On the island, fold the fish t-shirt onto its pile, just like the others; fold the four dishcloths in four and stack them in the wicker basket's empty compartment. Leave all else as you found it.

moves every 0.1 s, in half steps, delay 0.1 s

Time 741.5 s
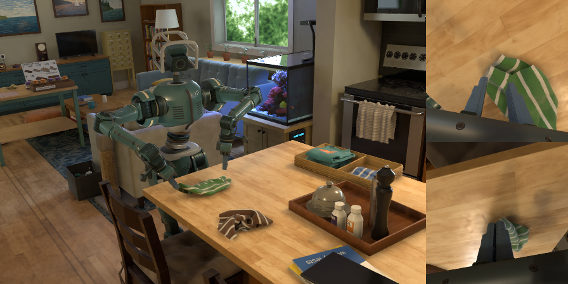C519 R450696661540587530441500581002e373628693 L505693706491600501484500401030e541626771

L495510487500532498500
L493510487500530498500
L493512487498530498500e483506487
L495510487498532498500e484502489
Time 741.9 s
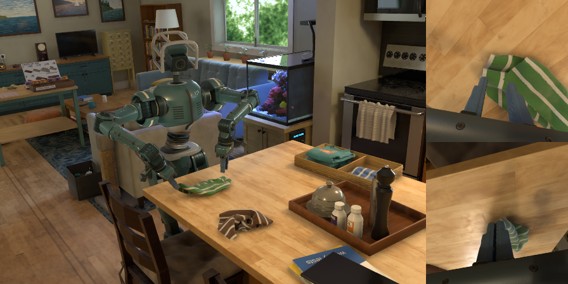C519 R450696661540587530441500581002e373628693 L504696703493600503460500408030e538628768

L495510487500532498500
L495512487500530498500
L495510487498530498500
L495510487498532498500
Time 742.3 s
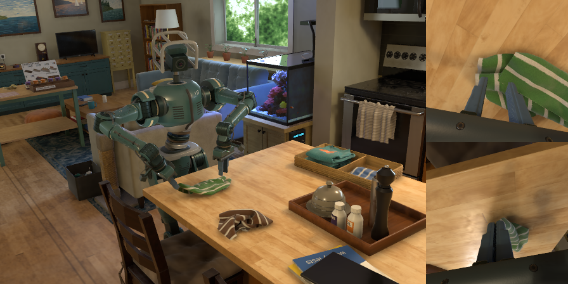C519 R450696661540587530441500581002e373628693 L503698700495600504439500420030e534630765

L493510487500532498500
L495510487500528498500
L496508493498518500500
L500502498
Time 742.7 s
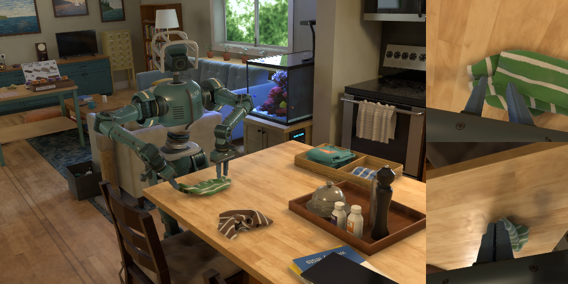C519 R450696661540587530441500581002e373628693 L501700697497600504423500436030e530633763

L500500500500500500500
hold
L500500500
hold
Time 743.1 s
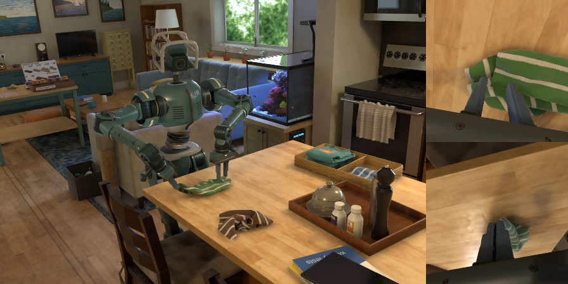C519 R450696661540587530441500581002e373628693 L501700697496600504422500437030e530633763

L500508500
L500518498
L500524498
L500522498
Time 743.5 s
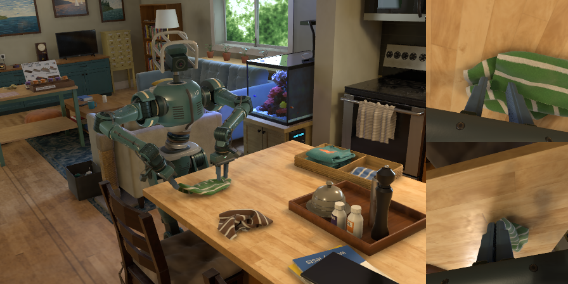C519 R450696661540587530441500581002e373628693 L501704697497600504423500437030e530635763

L500518498
L500512498
L500510500
L500510502
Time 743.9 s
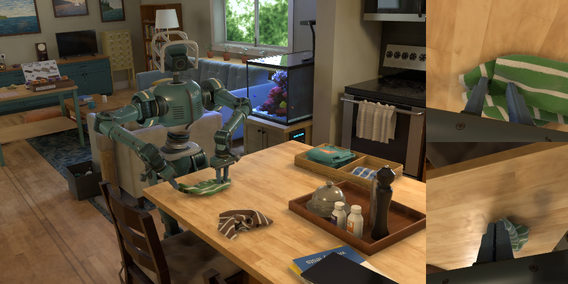C519 R450696661540587530441500581002e373628693 L501707697497600504423500437030e529637763

L500510502
L500508500e498498498
L500506500
hold
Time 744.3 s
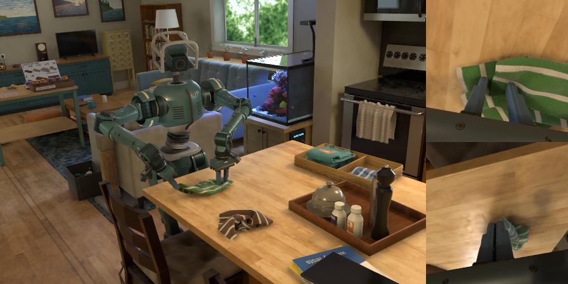C519 R450696661540587530441500581002e373628693 L501708697497600504423500437030e529637763

L500500500
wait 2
L500502500
L500504500
L500504500
hold
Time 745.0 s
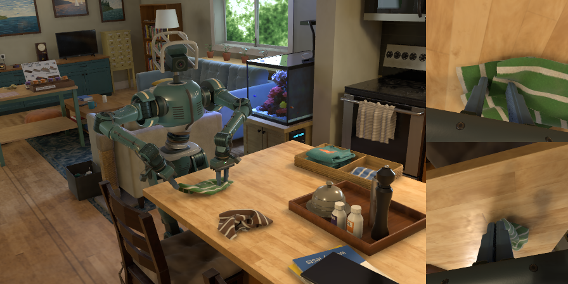C519 R450696661540587530441500581002e373628693 L501709697496600504423500437030e529637763

hold
L498504498500500500490
L497502496500500500490
L497502496500500500490
L498502498502500500490
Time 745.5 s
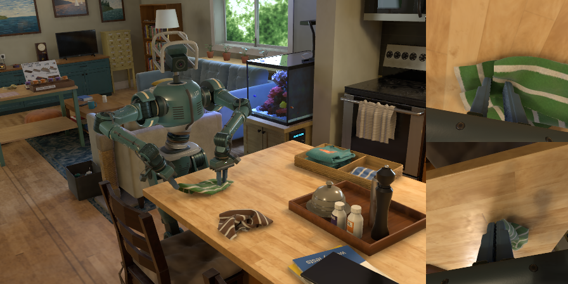C519 R450696661540587530441500581002e373628693 L501709696496600504423499437017e528637762

L496502499502500500492
L495502497500500500495
L495502497
hold
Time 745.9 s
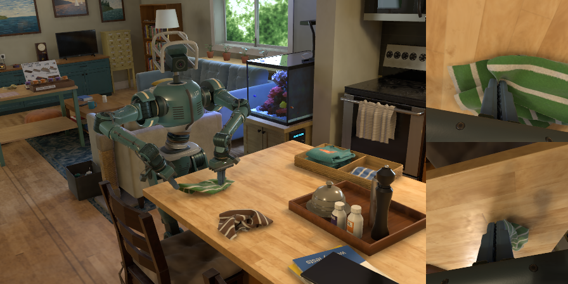C519 R450696661540587530441500581002e373628693 L500709696496600504423500437003e527638762

L498502498
hold
hold
hold
R505490503 L502486502503490504500
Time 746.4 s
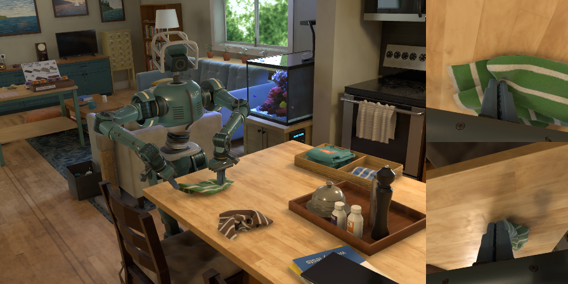C519 R450696661540587530441500581002e373628693 L500709695496600504423500437003e527638762

R512482508498500502500 L505472503507478505500
R513478512 L507464503507474507500
R513476514498500502500 L505462503508474509500
R513476512498500502500 L507462505508474509500
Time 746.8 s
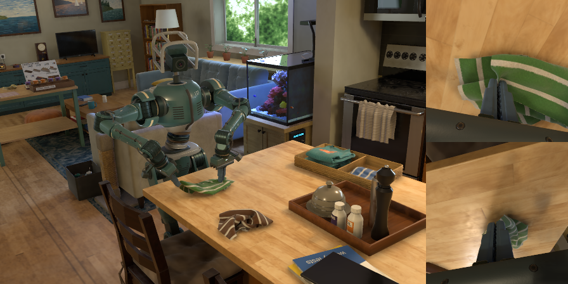C519 R452692663539587529441500581002e373627693 L501703696491599507433499426003e528635762

R512480510498500502500 L505466505507476507500
R507488507 L504478501505486503500
hold
R500500500
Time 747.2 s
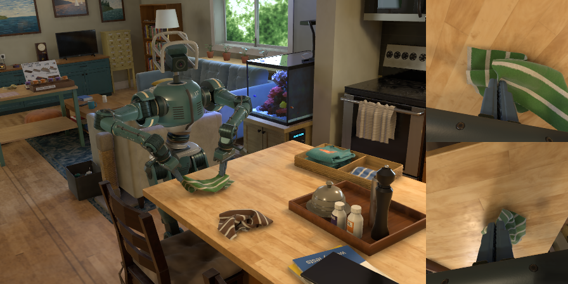C519 R454688665538588528441500581002e374625693 L502697697486598510444500417003e529634763

L500502500500500500500
hold
hold
R510486508498500502500e500502500 L508480511501488506500e523484512
R520470518e506478501 L516462519502476512500e543476524
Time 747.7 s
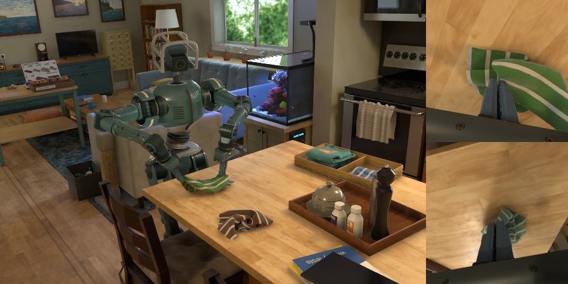C519 R455688665538588528441500581002e374626693 L501696697485598510445500416003e531633764

R523464526498500502500 L521454522503474516500e546478528
R523462524498500502500 L521454524503474516500
R523466522498500502500 L521454522505472513500
R523464522498500502500 L518456521505474513500
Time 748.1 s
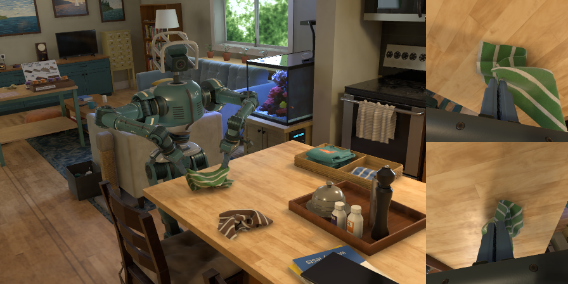C519 R460680670537589527441500581002e376620693 L506686702473596507464497407003e541628771

R523464522498500502500 L518456521503474516500
R523464524498500502500 L521456522503474516500
R523466524 L521456522505474513500
R523466522498500502500e515474501 L520456520505474513500
